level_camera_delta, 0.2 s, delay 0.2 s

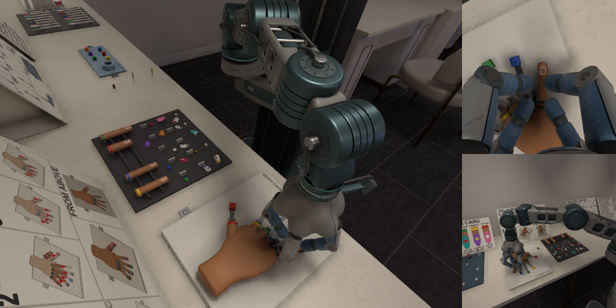R 160 449 237, 5 100 1, -50 3 -86, 26, tips 0 -22 155, 23 0 156, 0 23 156, -22 0 155. Base. Camera 510, 6 70 71, 100 -9 0

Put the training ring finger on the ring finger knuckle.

R413463548496488502510t500494502i505500501m500505502r495500502 B500500500
